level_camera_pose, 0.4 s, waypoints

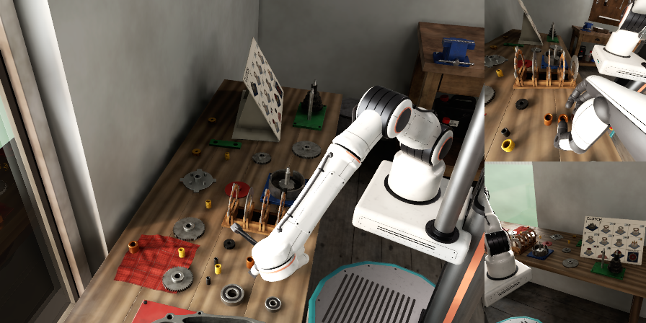R 71 976 855, -31 91 28, 65 -1 76, 21, tips 24 37 155, 24 96 157, 9 62 105, -14 57 94, -30 56 85. Base. Camera 1008, 1 59 81, 100 -1 0
R518744464469591528565499576021t500500500i500500500m500500500r500500500l500500500 B500500500

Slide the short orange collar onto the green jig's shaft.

R517752465469591527565499576021m500500501
